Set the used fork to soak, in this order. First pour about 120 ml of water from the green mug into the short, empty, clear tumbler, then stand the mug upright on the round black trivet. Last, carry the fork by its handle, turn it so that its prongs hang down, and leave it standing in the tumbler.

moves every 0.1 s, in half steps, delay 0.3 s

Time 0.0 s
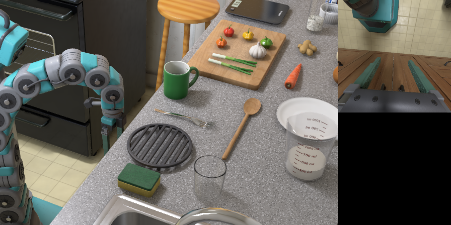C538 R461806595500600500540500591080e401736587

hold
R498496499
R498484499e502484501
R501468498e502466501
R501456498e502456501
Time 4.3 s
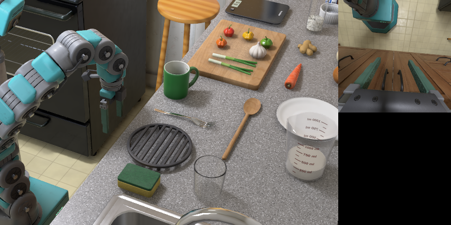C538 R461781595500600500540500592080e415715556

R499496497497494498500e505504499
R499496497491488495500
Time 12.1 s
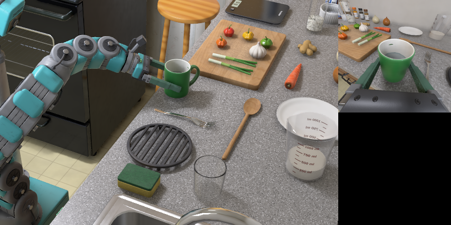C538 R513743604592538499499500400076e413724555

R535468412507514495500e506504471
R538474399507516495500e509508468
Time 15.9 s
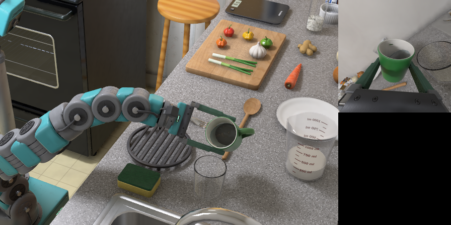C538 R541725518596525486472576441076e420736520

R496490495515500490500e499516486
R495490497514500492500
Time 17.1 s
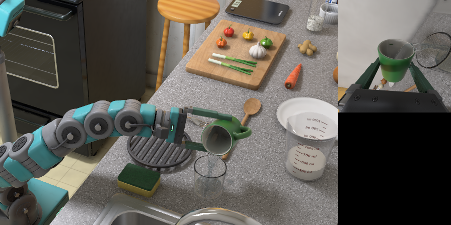C538 R540720515599511492487595473076e417742513

hold
R497496498504500498500
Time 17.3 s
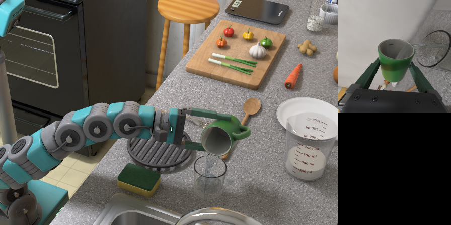C538 R539720515599509494490597478076e416743512

hold
R498496499
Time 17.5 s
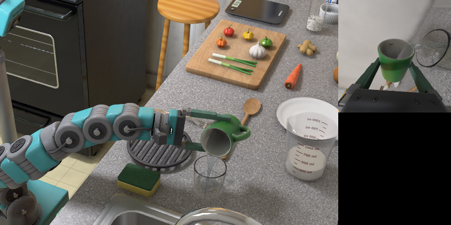C538 R539720515599508494491598480076e415742513

R499496502497500501500e498490508
R499498502495500501500
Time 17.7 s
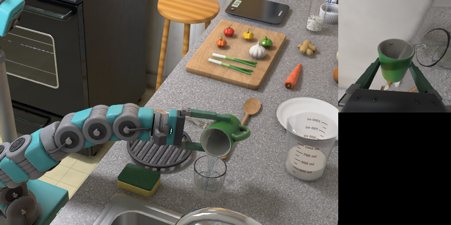C538 R539720514600508494491598481076e415742513

R500502504488500505500
R500502504482500508500
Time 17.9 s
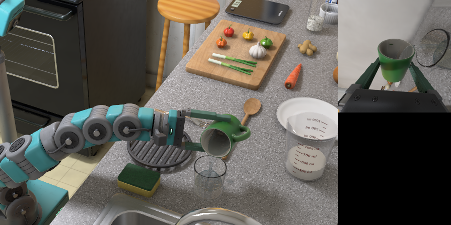C538 R539720514600508494491598481076e415741513

R500502507475500511500
R500502512471502513500
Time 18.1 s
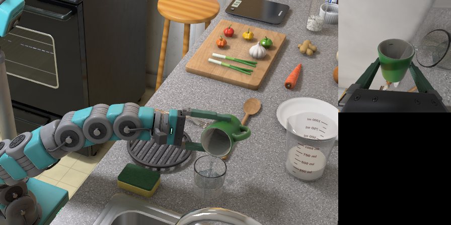C538 R540720515599509494489597477076e415741514

R502506513469502514500
R503510511468500516500
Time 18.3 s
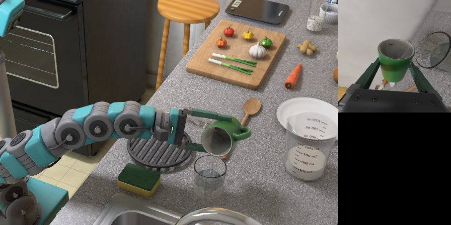C538 R540721515599513493485594468076e416739515

R503510511466500515500
R503512511466500515500
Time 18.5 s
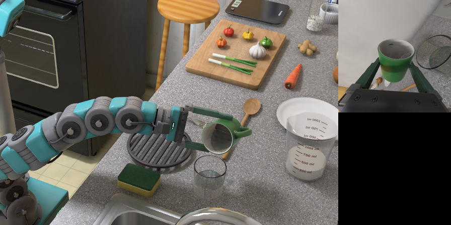C538 R540722516598517490481590460076e416737517

R505516512468500516500
R504514514468500516500
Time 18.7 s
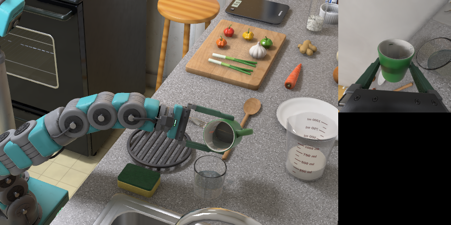C538 R541723517597522488475580446076e418734520

R504512516466500515500
R505510515469500514500
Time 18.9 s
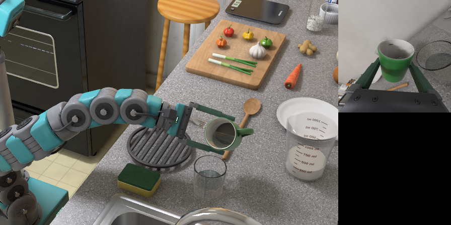C538 R541725518596525485471573439076e419734522

R505510515471502513500e519492527
R504506514475502511500e516494523
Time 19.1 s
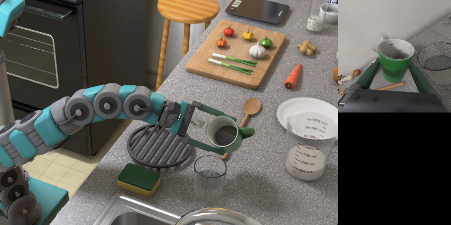C538 R542727521594530481466560428076e421731527

R503502511483500506500e511492520
R500500507490500506500
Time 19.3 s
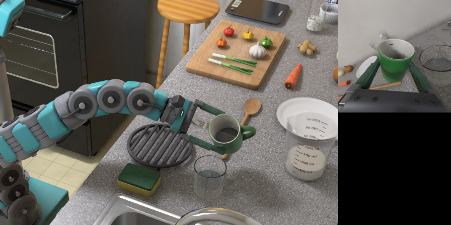C538 R543729522592532478464552423076e422730529

hold
R496494500498500499500
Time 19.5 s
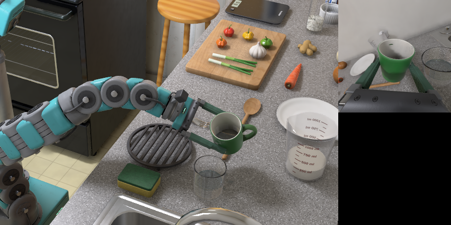C538 R544730524591533475461543418076e424729532

R498496496
hold
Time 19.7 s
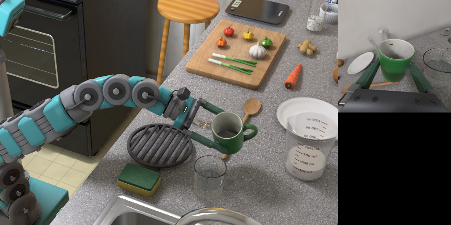C538 R544730524590535474461541418076e424728534

hold
hold
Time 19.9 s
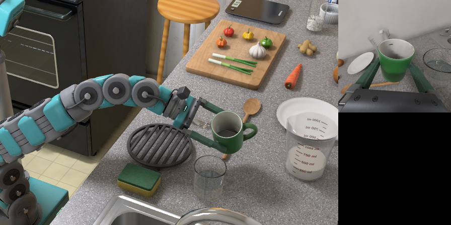C538 R544730524590534474461540417076e424728533

R487496506497500501500
R478494515496502502500
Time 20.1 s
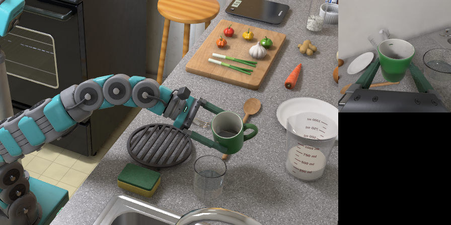C538 R544730524590534474461540417076e424728533

R462494522491506507500
R446496529488510509500
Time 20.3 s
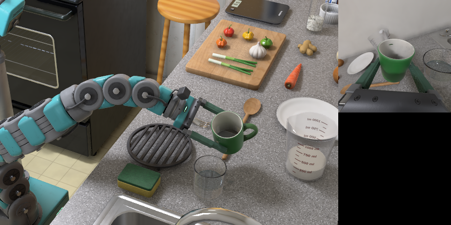C538 R543730524590534473461540417076e424728533

R428494532486514513500
R415500534484516516500e461472535
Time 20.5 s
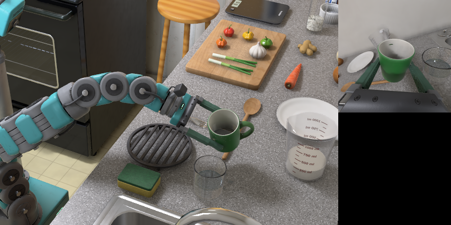C538 R540730527589535470458536417076e421726535

R408502527481518517500e459476534
R405506523479520516500e459476539
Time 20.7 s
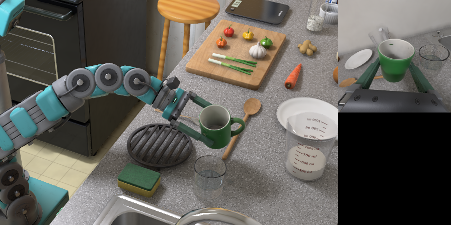C538 R532729530586537464452529417076e416723539

R408512518480520514500e462482538
R415520515483520513500e468488535
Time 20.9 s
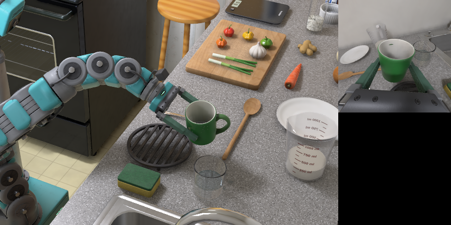C538 R525730533582538458447523418076e414722540

R431526511487518511500
R449528507490512508500
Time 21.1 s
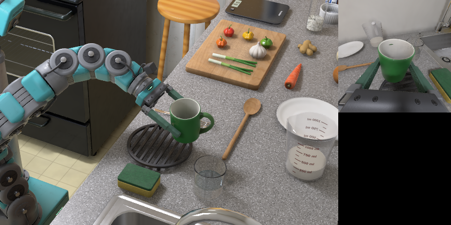C538 R512731536575538446439511422076e407719546

R469528505494508506500
R484526504
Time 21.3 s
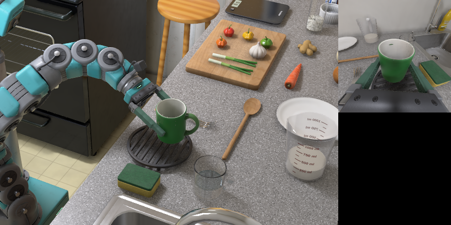C538 R505733537571538441434506425076e405718547

R493520500499502502500
R497514498
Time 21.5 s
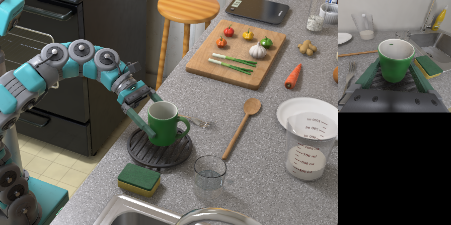C538 R501737537568537437431502427076e402718549

R498508499
hold
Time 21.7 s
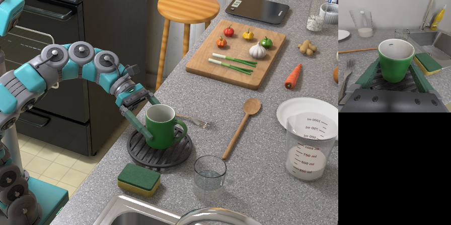C538 R500740538567537436431500428076e402719550

hold
R498500499500500500510
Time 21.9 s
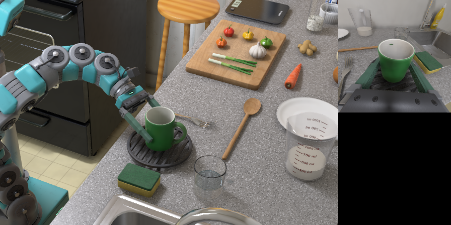C538 R500741538567538436430500428076e402719550

hold
R497500501
